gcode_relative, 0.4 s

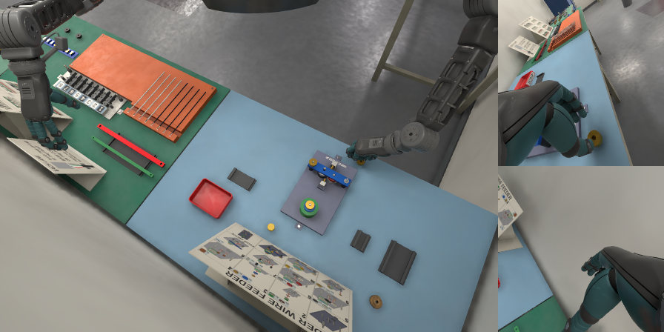R 405 -466 411, 0 0 -100, 100 0 0, 96, tips 15 -12 123, 21 106 124, 4 106 125, -13 107 122. L 306 336 55, 1 1 -100, 23 97 1, 37, tips 15 -21 124, 24 -73 125, 6 -73 125, -10 -40 66. Base. Camera 751 64 974, -40 -12 -91, -6 99 -10

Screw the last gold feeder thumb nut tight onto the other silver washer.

T2 G91 G1 X-0.8 Y4.8 Z-11.9 A-0.1 B0.0 C2.7 S37.2
